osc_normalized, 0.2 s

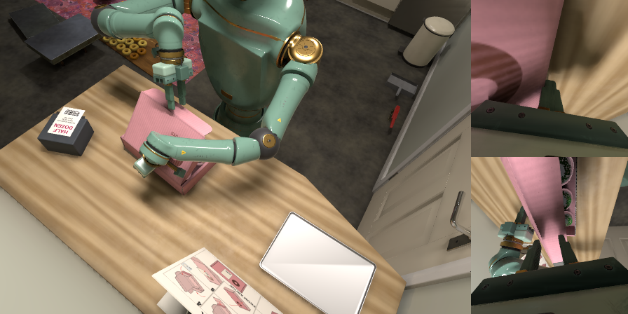R 451 32 221, 31 34 -89, -94 1 -33, 35. L 605 45 55, -1 -38 -92, 100 -3 0, 0. Base. Camera 832 487 873, -45 -27 -85, -62 78 8

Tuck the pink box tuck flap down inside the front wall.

[-0.003, 0.002, -0.094, -0.002, -0.022, -0.011, 0.36, 0.000, 0.000, 0.000, 0.000, 0.000, 0.000, 1.00, 0.000, 0.000, 0.000]
